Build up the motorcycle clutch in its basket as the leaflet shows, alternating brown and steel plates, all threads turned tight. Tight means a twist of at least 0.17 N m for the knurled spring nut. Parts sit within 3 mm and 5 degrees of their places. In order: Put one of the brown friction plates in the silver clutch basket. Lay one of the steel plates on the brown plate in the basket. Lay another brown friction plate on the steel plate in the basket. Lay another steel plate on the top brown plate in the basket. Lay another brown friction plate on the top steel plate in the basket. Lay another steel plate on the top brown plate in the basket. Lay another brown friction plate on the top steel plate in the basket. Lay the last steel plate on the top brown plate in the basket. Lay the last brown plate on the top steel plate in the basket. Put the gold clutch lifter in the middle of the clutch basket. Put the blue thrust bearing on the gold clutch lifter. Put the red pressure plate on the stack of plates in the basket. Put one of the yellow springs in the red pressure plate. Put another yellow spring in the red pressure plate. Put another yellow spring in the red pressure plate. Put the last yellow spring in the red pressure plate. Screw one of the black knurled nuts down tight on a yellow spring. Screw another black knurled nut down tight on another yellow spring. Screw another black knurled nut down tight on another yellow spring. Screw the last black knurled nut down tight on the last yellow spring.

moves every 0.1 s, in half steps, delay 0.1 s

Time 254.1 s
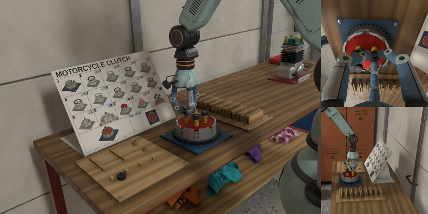C521 R518597487500600501489499599018t500483647i515508647m485508646e559470444

R500500500500614500500
R500502500501612502500
R499502498501612502500
R499502498501614502500
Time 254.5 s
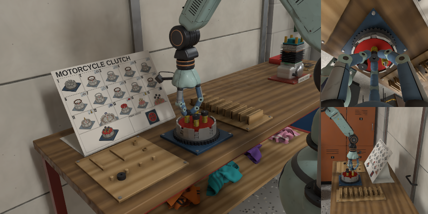C521 R518597487500600500559500581018t500483647i515508647m485508646e559470444

R500502500500612500500
R499502498500612500500
R497502499500612500500
R498502501501612502500
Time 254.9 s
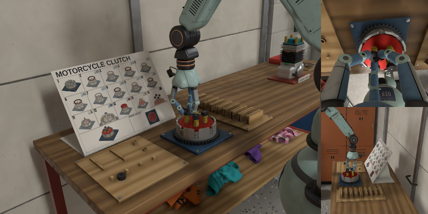C521 R518597487500600500600500498018t500483647i515508647m485508646e559470444

R498502501503604501500
R497502499500566500500
R498502501500522500500
R498502501
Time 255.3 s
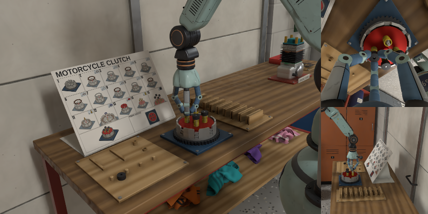C521 R518597487500600500582500442018t500483647i515508647m485508646e559470444

hold
R498500501500496500500t500509496i490494495m508492495
R498498501500484500500t500503499i496498499m503497499
R497496499500464500500t500499500i501500500m499501500
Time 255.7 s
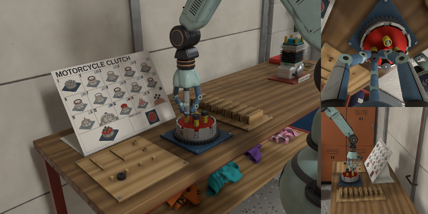C521 R518597487500600501582500443018t500483647i514509647m485508646e559470444

R497494499500428500500t500497500i503501500m498501500
R497492499499398498500t500497499i503500499m498502499
R500494500499386498500t500498500
R500498500500382500500i501501500m499501500
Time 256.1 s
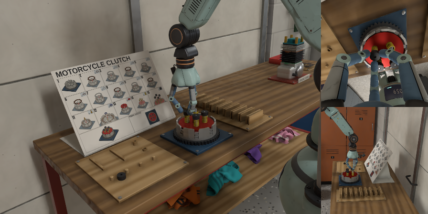C521 R517596487500600501600500499024t500480646i517510647m483510646e560470444

R500500500500382500500i501501500
R500500500499380498500
R500500500499380498500
R500500500500382500500
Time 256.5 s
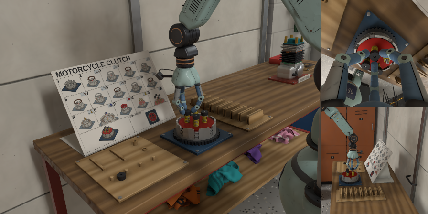C521 R517596487500600501572499570026t500479647i518510647m482511646e560470443

R500500500500382500500
R500500500499382498500
R500500500499382498500
R500500500499382498500
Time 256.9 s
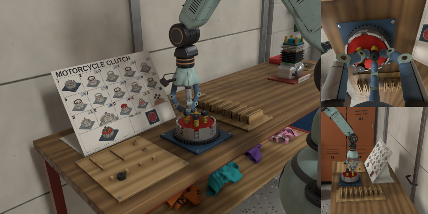C521 R517596487500600501479499598026t500479647i519511647m482511646e560470443

R500500500499384498500
R500500500499382498500
R500500500498382501500
R500500500498382501500
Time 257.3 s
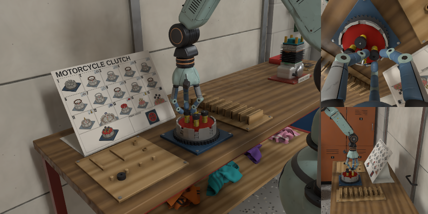C521 R517596487500600501411500545026t500479647i519511647m482511646e560470443

R500500500499380498500
R500500500501382497500
R500500500500384500500
R500500500500382500500
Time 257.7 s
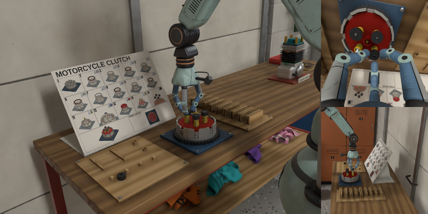C521 R517596487500600500409500458026t500479647i519511647m482511646e560470443

R500500500500382500500
R500500500499380498500
R500502500499382498500
R500506500500382500500
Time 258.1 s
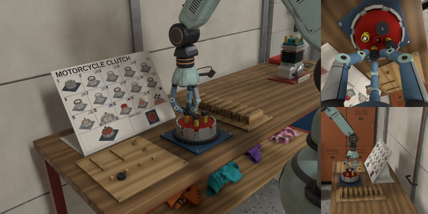C521 R517596487500600500476500403026t500479647i519511647m482511646e560470444

R500508500500382500500
R500506500500390500500
R500504500500430500500
hold
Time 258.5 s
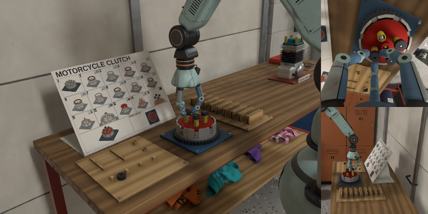C521 R517597487500600500554500416026t500479647i519511647m482511646e559470444

R500500500500496500500
hold
hold
Rt500506500i495497500m504498500
hold
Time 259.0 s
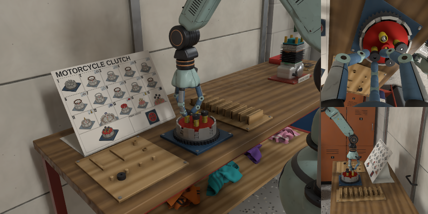C521 R517597487500600500558500419026t500479647i518511647m482511646e559470444

Rt500506500m504498500
Rt500500499i500500499m504497500
Rt500505497i495497497m503498498
Rt500509496i489494495m508495496
R500500500500502500500t500511496i488493495m509495495
R501500502500514500500
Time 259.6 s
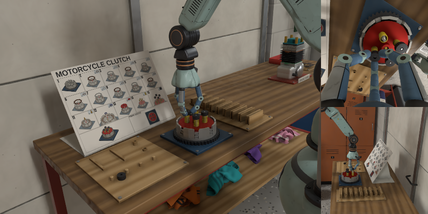C521 R517597487500600500558500419019t500483647i516509647m486508646e559470444

R502500499500532500500
R502500499500568500500m509495495
R502500499500600500500i488493494m510495495
R502500499500616500500t500511495i487492493m511494494
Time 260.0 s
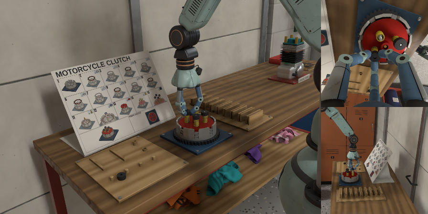C521 R517597487500600500534500406018t500483647i516509647m486508646e559470444

R500500500501618502500t500512494i486491492m512493493
R500500500501620502500t500513494m513493493
R500500500500618500500i485491492
R499500498500618500500
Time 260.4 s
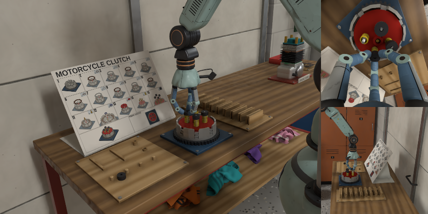C521 R518597487500600501448500414018t500484647i516509647m486508646e559470444

R499500498500620500500
R499500498501620502500
R499500498501618502500
R497500499500620500500
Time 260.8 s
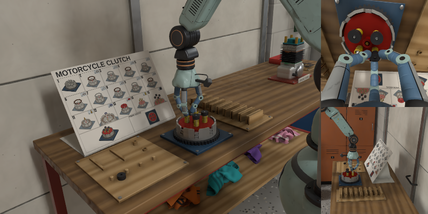C521 R518598487500600501401500486018t500484647i515509647m486508646e559470444

R497500499500618500500
R497500499501620502500
R498500501501618502500
R498500501501618502500
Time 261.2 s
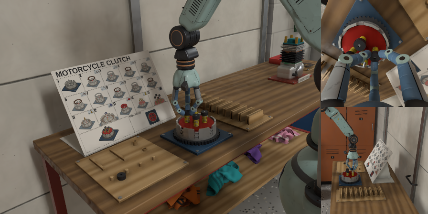C521 R518598487501600500428500570017t500484647i515509647m486508646e559470444

R496500502501620502500
R496500502501620502500
R498500501501620502500i487490492m514494493
R499500503501618502500
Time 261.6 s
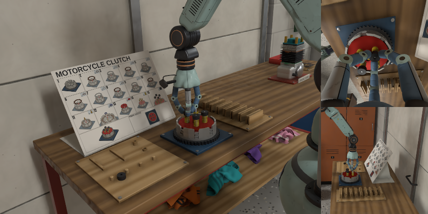C521 R518598487500600500509500600017t500484647i515509647m485508646e559470444

R499500503500618500500
R499500503500618500500
R499500503502620499500
R499500503502618499500
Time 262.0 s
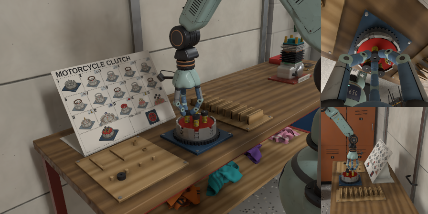C521 R518598487500600500584500555018t500484647i516508647m486508646e559470444

R499500503501618502500
R501500502501618502500
R501500502500612500500
R501500502500570500500
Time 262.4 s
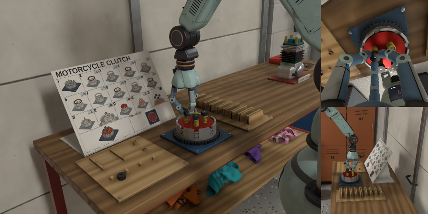C521 R517598487500600500595500469018t500484647i516508647m486509646e559470444

R501500502502524499500
hold
R503500501500500500500
hold
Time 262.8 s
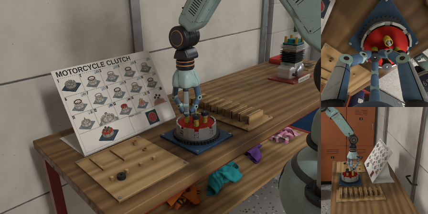C521 R517598487500600501581500441018t500484647i516508647m486509646e559471444

hold
R501496502500484500500t500509496i489493495m510494495
R501494502500462500500t500503499i496498499m503498499
R501492502500428500500t500499500i501500500m499501500
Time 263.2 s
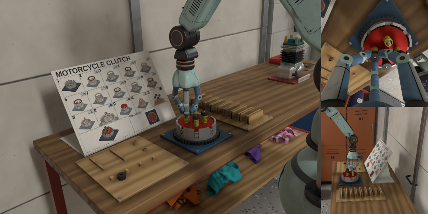C521 R517598487500600500583500445018t500484647i516509647m486509646e559470444

R501490502499396498500t500497500i503500500m498503500
R502492499499384498500t500496499i504501499m499503499
R500498500500382500500t500497500
R500502500500380500500t500497500i501501500
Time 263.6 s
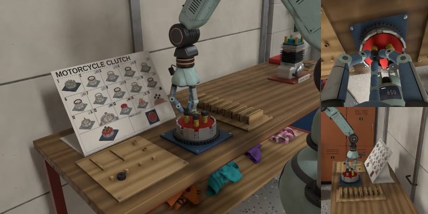C521 R518596487500600500600500510023t500481647i517510647m483510647e560470444

R500502500499382498500t500499500m499500500
R500500500499382498500
R500500500500380500500
R500500500500382500500
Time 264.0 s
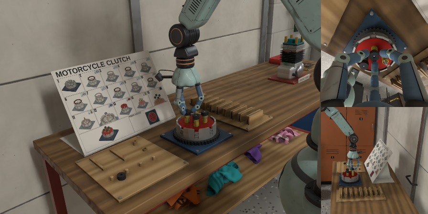C521 R518596487500600501554499584026t500479647i519511647m482511646e560470444

R500500500499382498500
R500500500499382498500
R500500500500382500500
R500500500500380500500
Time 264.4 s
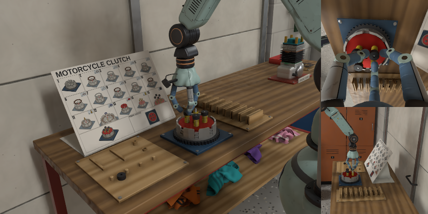C521 R518596487500600501469499595026t500479647i519511647m482511646e560470444

R500500500499380498500
R500500500499384498500
R500500500499382498500
R500500500499380498500
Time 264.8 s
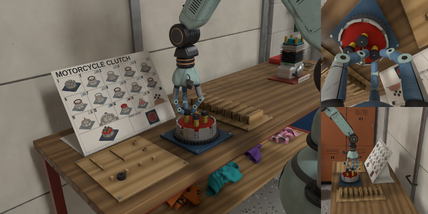C521 R518596487500600501406500535026t500479647i519511647m482511646e560470444

R500500500500380500500
R500500500500382500500
R500500500499382498500
R500500500499382498500
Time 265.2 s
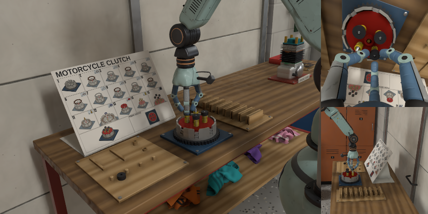C521 R518596487500600501415500448026t500479647i519511647m482511646e560470444

R500500500500382500500
R500502500500384500500
R500506500500382500500
R500508500500382500500
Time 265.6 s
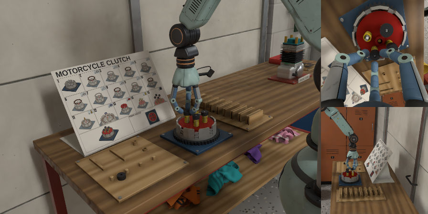C521 R518596487500600500487500401026t500479647i519511647m482511646e560470444

R500506500500392500500
R500504500500434500500
R500500500502476499500
hold
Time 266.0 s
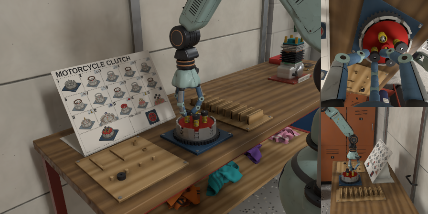C521 R518598487500600500557500418026t500479647i519511647m482511646e559471444

R500500500500500500500
hold
R500500500
Rt500505500i495497500m503498501
